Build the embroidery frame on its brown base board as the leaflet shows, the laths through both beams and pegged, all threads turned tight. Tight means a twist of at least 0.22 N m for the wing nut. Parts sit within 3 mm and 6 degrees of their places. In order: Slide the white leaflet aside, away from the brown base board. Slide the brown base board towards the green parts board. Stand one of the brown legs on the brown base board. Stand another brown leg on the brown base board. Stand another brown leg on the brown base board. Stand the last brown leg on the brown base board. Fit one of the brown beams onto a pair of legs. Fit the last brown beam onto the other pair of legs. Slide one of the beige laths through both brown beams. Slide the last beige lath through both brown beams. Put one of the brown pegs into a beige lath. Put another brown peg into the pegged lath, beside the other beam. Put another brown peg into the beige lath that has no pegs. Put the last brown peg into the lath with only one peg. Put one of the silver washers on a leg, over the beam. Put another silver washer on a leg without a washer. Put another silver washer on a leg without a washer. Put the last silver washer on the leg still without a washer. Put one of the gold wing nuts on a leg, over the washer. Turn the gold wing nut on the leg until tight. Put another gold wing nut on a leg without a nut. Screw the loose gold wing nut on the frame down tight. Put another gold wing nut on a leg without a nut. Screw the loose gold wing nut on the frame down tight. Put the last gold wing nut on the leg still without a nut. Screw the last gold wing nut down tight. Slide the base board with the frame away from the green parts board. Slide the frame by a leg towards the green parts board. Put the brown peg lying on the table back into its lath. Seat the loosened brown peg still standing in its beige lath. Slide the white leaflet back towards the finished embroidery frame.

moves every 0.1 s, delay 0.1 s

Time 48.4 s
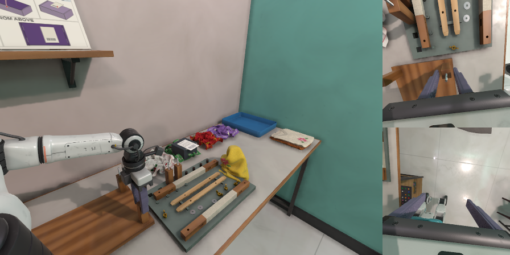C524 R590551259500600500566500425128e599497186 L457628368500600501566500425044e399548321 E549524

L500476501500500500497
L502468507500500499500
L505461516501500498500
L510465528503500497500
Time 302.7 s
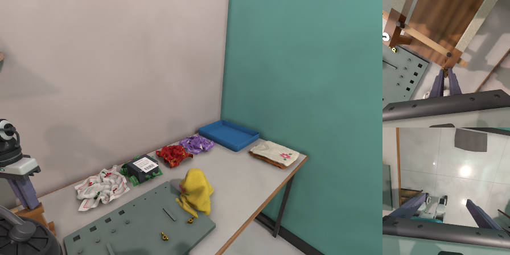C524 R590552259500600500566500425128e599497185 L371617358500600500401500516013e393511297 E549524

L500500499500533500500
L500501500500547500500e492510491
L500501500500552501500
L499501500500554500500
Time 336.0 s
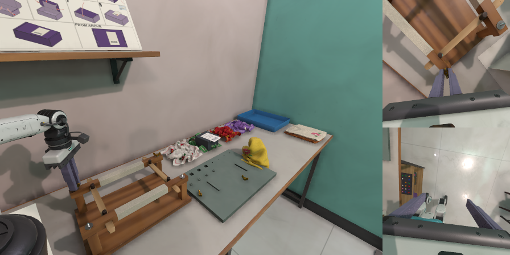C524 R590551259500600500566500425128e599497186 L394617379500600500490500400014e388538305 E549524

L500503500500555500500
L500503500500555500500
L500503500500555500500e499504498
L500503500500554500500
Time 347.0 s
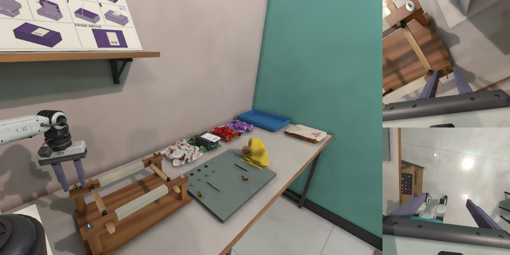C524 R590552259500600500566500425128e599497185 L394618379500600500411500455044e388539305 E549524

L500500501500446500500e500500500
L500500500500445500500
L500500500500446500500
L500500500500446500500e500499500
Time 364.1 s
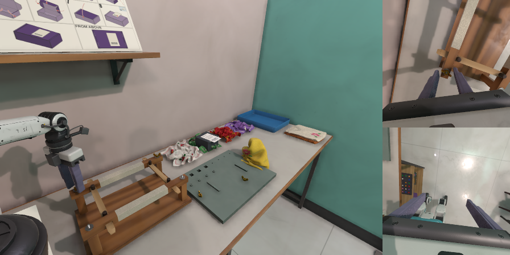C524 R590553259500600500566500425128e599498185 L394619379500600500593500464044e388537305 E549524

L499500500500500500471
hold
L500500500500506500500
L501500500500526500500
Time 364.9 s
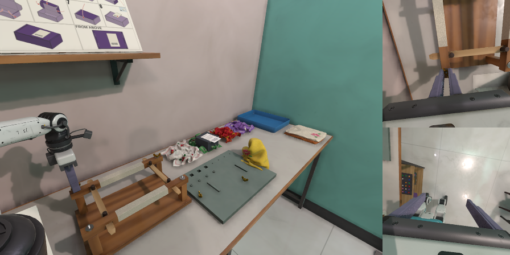C524 R590553259500600500566500425128e599498185 L394620379500600501551500414013e388539305 E549524

L501500500499532500500
L501500500499527500500e500505500
L501500500500524500500
L501500500500519500500
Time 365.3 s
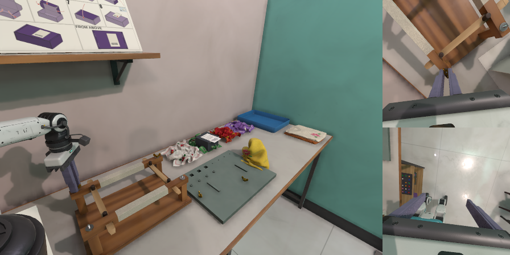C524 R590553259500600500566500425128e599498185 L394620379500600501507501400013e388540305 E549524

L501500500499513500500
L501500500499510500500
L501500500500510500500
L501500500500510500500
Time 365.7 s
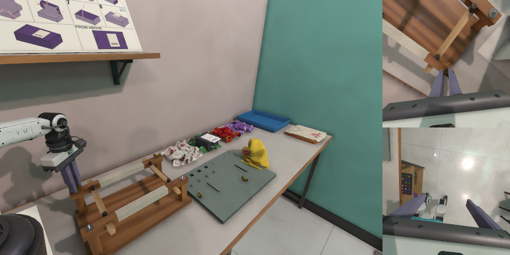C524 R590553259500600500566500425128e599498185 L394620379500600500491500400014e388540305 E549524

L501500500500510500500
L501500501499510500500
L501500501499510500500
L501500500500511500500
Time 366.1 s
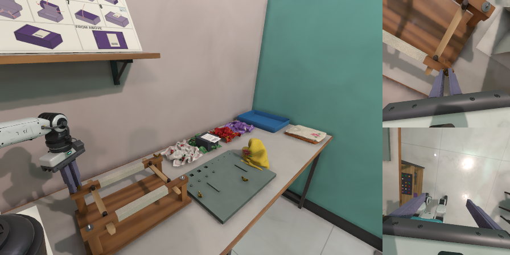C524 R590553259500600500566500425128e599498185 L394620379500600500477500403014e388540305 E549524

L500500500500499500500
hold
hold
hold
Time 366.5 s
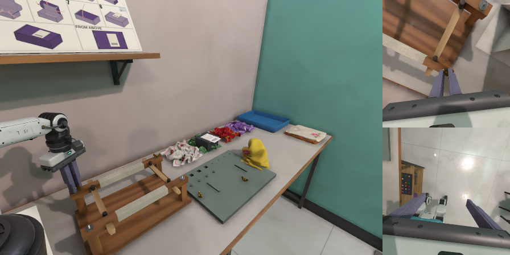C524 R590553259500600500566500425128e599498185 L394620379500600500476500403013e388539305 E549524

hold
L500500500500499500531
hold
hold
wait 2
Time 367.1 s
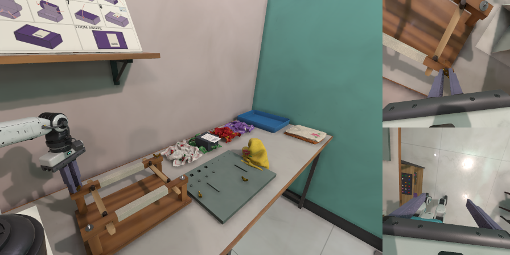C524 R590553259500600500566500425128e599498185 L394620379500600500477500403038e388539305 E549524

hold
hold
hold
L500493500
L500485500500500500486
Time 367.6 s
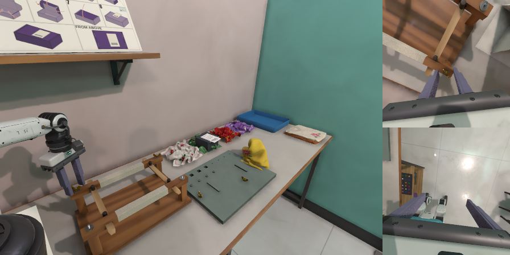C524 R590553259500600500566500425128e599498185 L394620379500600500477500403044e388539305 E549524

L503480501500498500500
L510477503500495500500
L527478510500486500500e506499512
L545482516500476500500e511502521
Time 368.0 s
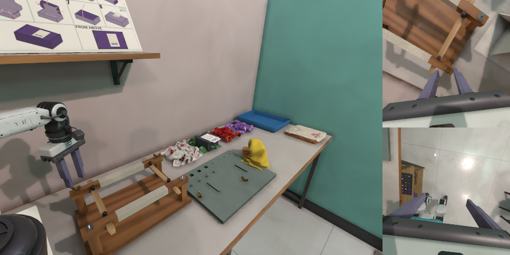C524 R590553259500600500566500425128e599498185 L397610380500600500484501401044e388538305 E549524

L556489520499470500500e516505527
L559494521500467500500e521506533
L560498522500466500500e524509533
L561500521500466500500
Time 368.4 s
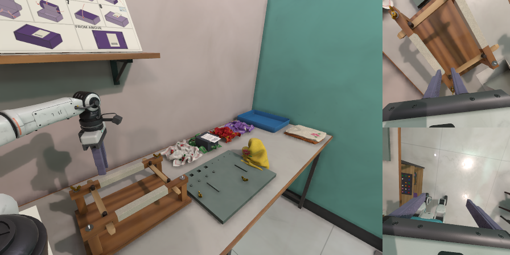C524 R590553259500600500566500425128e599498185 L422606389500600500530500405030e395539316 E549524

L561500522500466500500
L561500521500466500500
L561500521501467500500
L561500522501467500500
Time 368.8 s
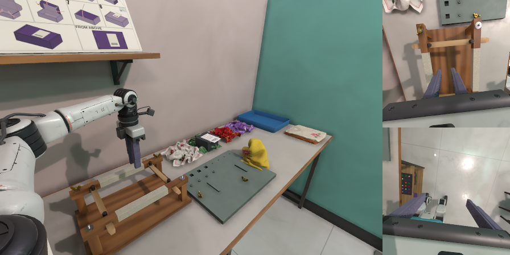C524 R590553259500600500566500425128e599498185 L452606400500600499577500437030e415545335 E549524

L561500521501466499500
L561500520501466500500
L562500517501466500500
L563500511501466500500
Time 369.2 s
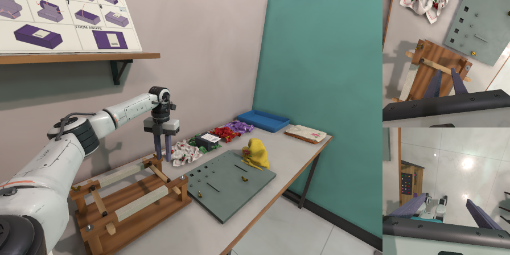C524 R590553259500600500566500425128e599498185 L476606408500600499597500478030e433548344 E549524

L561500500501468500500
L558503489501471500500
L547519481501477500500e518507501
L533538478501484500500
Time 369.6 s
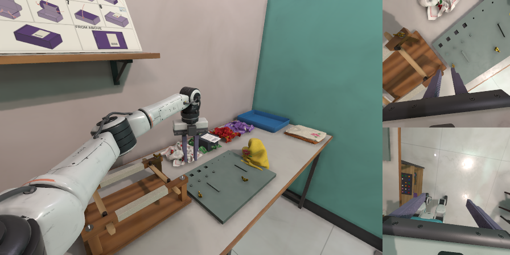C524 R590553259500600500566500425128e599498185 L505609405500600500596500527030e456550348 E549524

L519551484500491500500
L509553492500496500500
L503542497500498499500
L500527499
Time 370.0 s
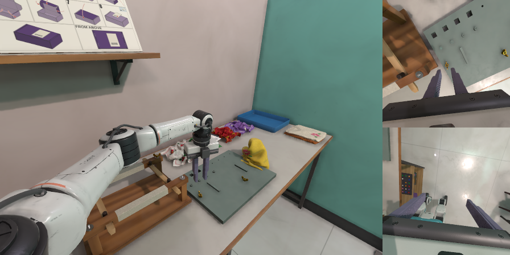C524 R590553259500600500566500425128e599498185 L510628400499600500593501536030e457557347 E549524

L500515499
L500510499
L500505500
hold
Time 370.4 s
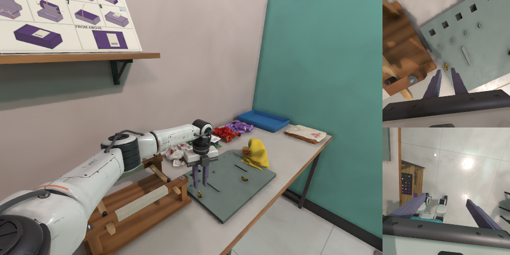C524 R590553259500600500566500425128e599498185 L510635399500600500593500536030e457560347 E549524

hold
Re498504501 L500508501500501500500e502507500
L501516501
L501519501
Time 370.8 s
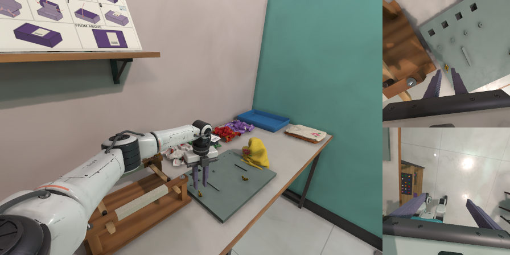C524 R590552259500600500566500425128e599497186 L510636400500600500594500535030e458560347 E549524

L501519501500501500500
L500519500
L500517500
L500512500
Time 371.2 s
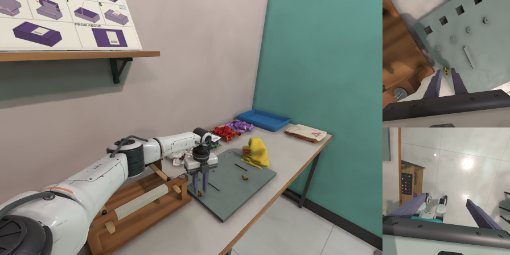C524 R590551259500600500566500425128e599497185 L511645400500600500594500534030e461564346 E549524

L500507500
hold
L500501500
hold
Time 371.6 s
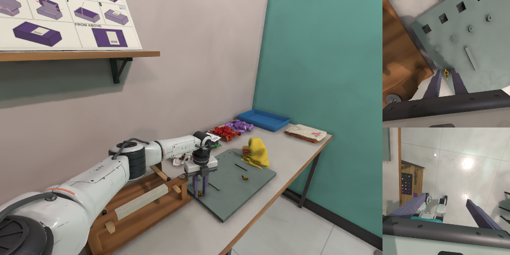C524 R590551259500600500566500425128e599497185 L511647400500600500594500534030e461565345 E549524

hold
L500500500500500500470
hold
hold
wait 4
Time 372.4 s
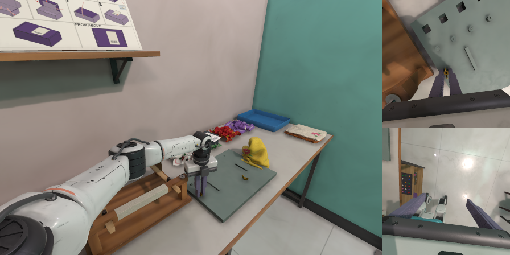C524 R590551259500600500566500425128e599497185 L511647400500600500594500534014e461565345 E549524

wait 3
L500491500
L499481499500499500500
L495468490500496500500
L492460479500492500500
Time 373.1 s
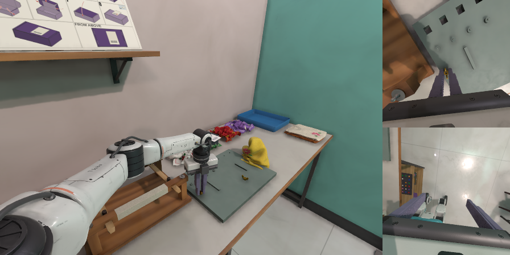C524 R590551259500600500566500425128e599497185 L510641399500600500593500536014e456562346 E549524

L486465465499487500500
L480475453498482500500
L473482447498478500500
L465486447498476500500
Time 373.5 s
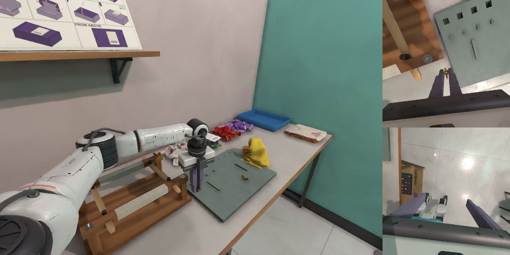C524 R590551259500600500566500425128e599497185 L505628386501600501585499552014e441557345 E549524

L457487452498474501500
L450486459498473501500
L445487465498473500500
L442487470498473500500
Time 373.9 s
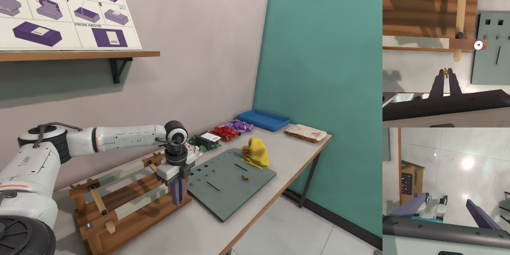C524 R590551259500600500566500425128e599497185 L484621363500600501555499583014e411546333 E549524

L440486474498473500500e453468455
L439486477499473500500e458470449
L439487478499473500500
L439487478499474501500
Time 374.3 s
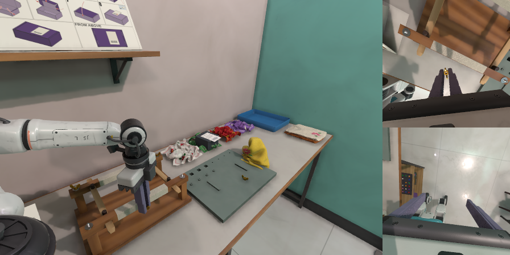C524 R590551259500600500566500425128e599497185 L461616353501600501522499598014e396535316 E549524

L442488479499475501500
L447488482499477500500e484485445
L459491486499483500500
L474495491500489501500
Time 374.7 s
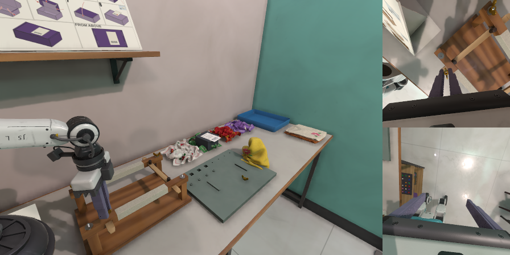C524 R590551259500600500566500425128e599497186 L433610343501600500480500598014e384524286 E549524

L487497496500495501500
hold
hold
hold
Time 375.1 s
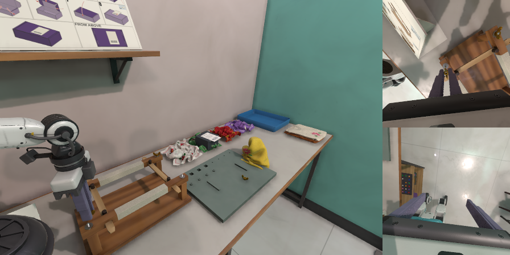C524 R590551259500600500566500425128e599497185 L428609341500600500474500597014e384523283 E549524

hold
L498504499
L496509499500499500500
L495510499
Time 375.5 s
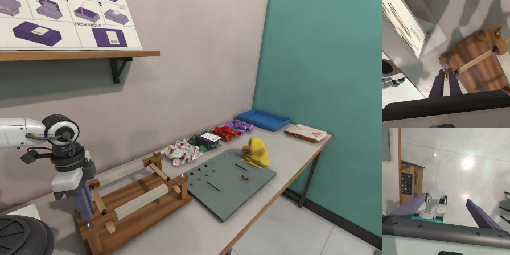C524 R590551259500600500566500425128e599497185 L428609341500600500474500597014e384523283 E549524

L496509499
L498507499
L499505499
L500503500
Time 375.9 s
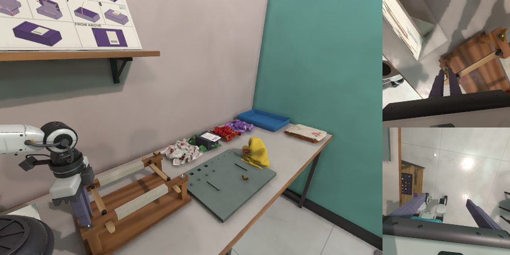C524 R590551259500600500566500425128e599497185 L426614341500600500473500596014e384523283 E549524

hold
L500500500
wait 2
L500501500
L500502500
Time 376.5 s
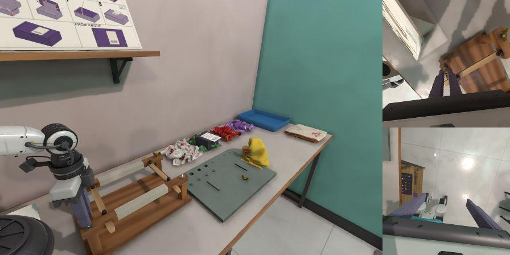C524 R590551259500600500566500425128e599497185 L426614341500600500473500596014e384523283 E549524

L500504500
L500504500
L500505500
L500505500
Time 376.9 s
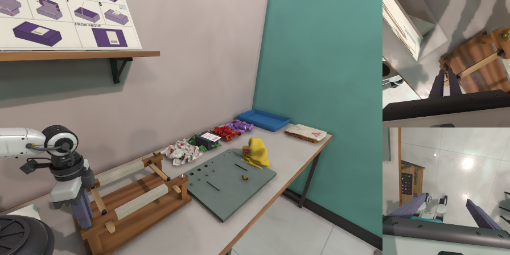C524 R590551259500600500566500425128e599497186 L426616341500600500473500596014e384523284 E549524

L500504500
L500503500
L500503500
hold
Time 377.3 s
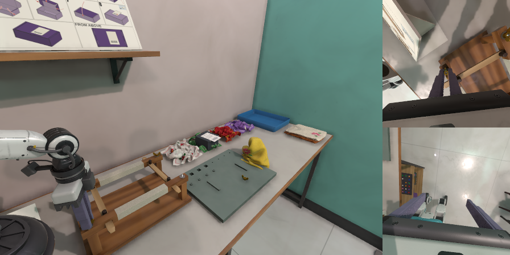C524 R590551259500600500566500425128e599497186 L426617341500600500473500596014e384523284 E549524

hold
L500503500500512500500e499505501
L500503500500525500500
L500503500500538500500
L500503500500549500500e500504501
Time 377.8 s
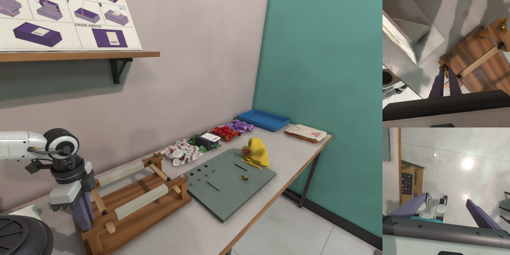C524 R590552259500600500566500425128e599497186 L426617341500600500498500600014e384524284 E549524

L500503500500554500500
L500503500500555500500e499505500
L500503500500555500500
L500503500500556500500e499505500
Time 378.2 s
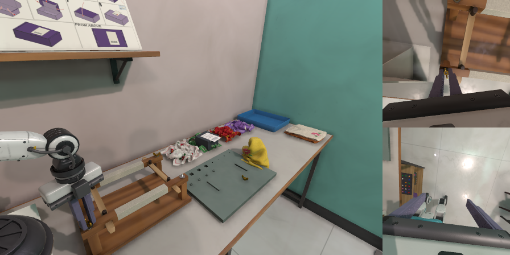C524 R590551259500600500566500425128e599497186 L426617341500600500564500577014e383526284 E549524

L500503500500556500500
L500503500500555500500e500503501
L500503500500555500500
L500503500500555500500e500504501
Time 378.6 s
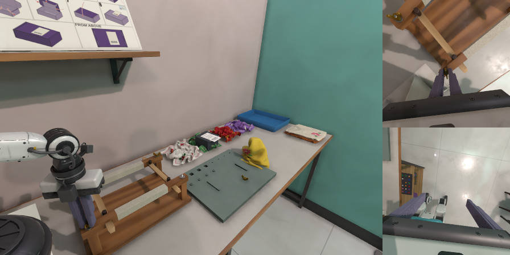C524 R590551259500600500566500425128e599497186 L426617341500600500600500504014e383527284 E549524

L500503500499555500500
L500503500499555500500e499505501
L500503500500555500500
L500503500500556500500
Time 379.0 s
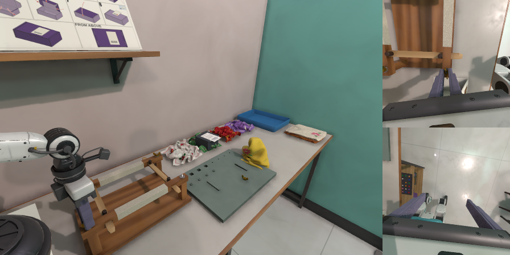C524 R590551259500600500566500425128e599497186 L426617341500600500563500422014e383528284 E549524

L500504500500556500500e499503500
L500504500500555500500e499506500
L500504500499555500500e499505501
L500504500499555500500e500503502
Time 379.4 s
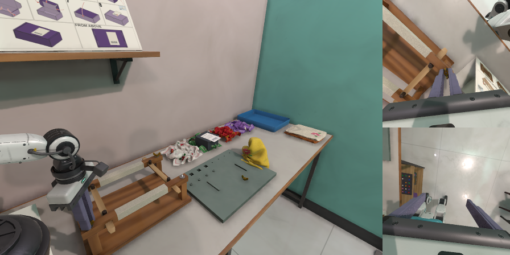C524 R590551259500600500566500425128e599497186 L426617341500600500484500401014e382530284 E549524

L500504500500555500500e500502500
L500504500500555500500e499502499
L500504500499555500500e500502502
L500504500499556500500e500502502
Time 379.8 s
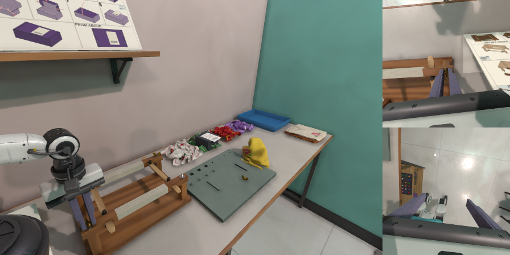C524 R590551259500600500566500425128e599497186 L426617341500600500422500437014e382530283 E549524

L500504500500556500500e500502500
L500504500500553500500e500501500
L500504500500543500500e500503501
L500504501499531500500
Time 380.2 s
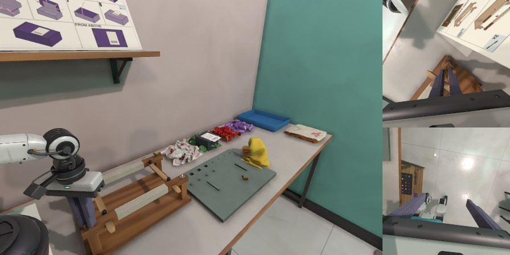C524 R590551259500600500566500425128e599497186 L426617341500600500401500515014e382530283 E549524

L500503500499517500500
L500503500500506500500
hold
hold
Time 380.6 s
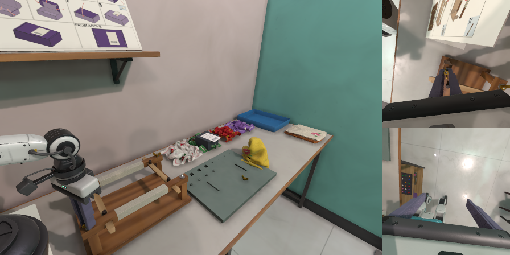C524 R590552259500600500566500425128e599497186 L426617341500600500410500543014e382531283 E549524

L500500500
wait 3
L500500500500500500530
hold
hold
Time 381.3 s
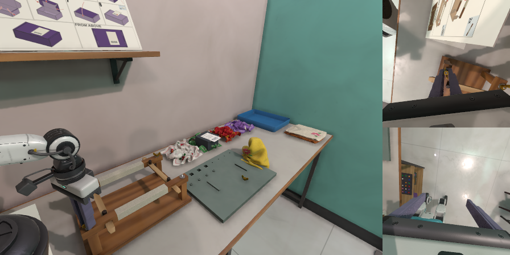C524 R590551259500600500566500425128e599497185 L426617341500600500410500543014e382531283 E549524

hold
hold
hold
L500501500500492500500
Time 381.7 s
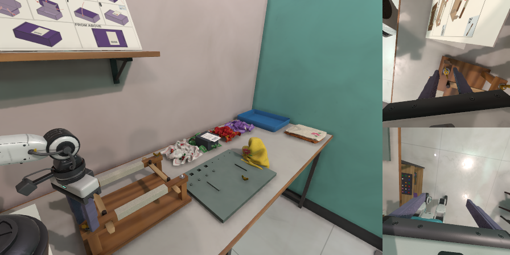C524 R590551259500600500566500425128e599497185 L426617341500600500410500543044e382531283 E549524

L500502500500473500500
L500503500500456500500e499500499
L500502500500448500500
L500500500500446500500
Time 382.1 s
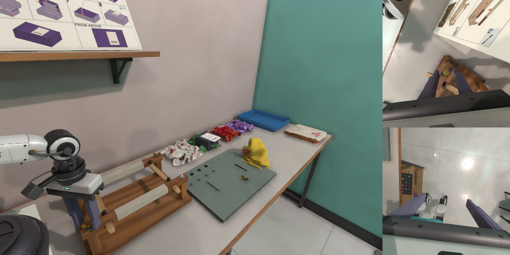C524 R590551259500600500566500425128e599497185 L426618341500600500400500506044e382531283 E549524

L500499500500446500500e499499498
L500499500500446500500
L500500500500446500500e500500500
L500500501500446500500
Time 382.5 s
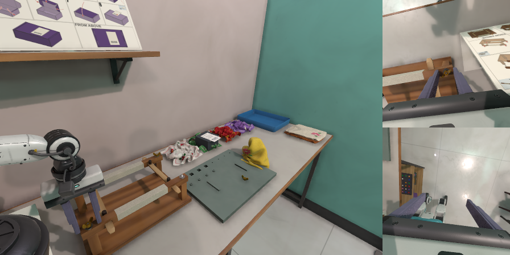C524 R590551259500600500566500425128e599497185 L426618341500600499436499423044e383530284 E549524

L500500500500445500500e500498499
L500500500500445500500
L500500500500446500500e499499498
L500500500501446500500
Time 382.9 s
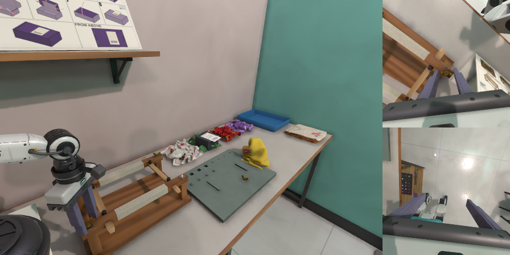C524 R590551259500600500566500425128e599497185 L426618341500600499514499401044e383529284 E549524

L500500500500446501500e500498500
L500499500500446500500
L500499500500445500500e500498499
L500500500500445500500
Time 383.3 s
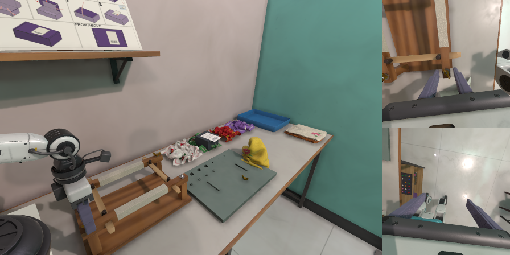C524 R590551259500600500566500425128e599497185 L426618341500600500576500435044e383528283 E549524

L500500500500446500500e500499500
L500500500500446500500
L500500500500446501500e501497502
L500499500500446501500
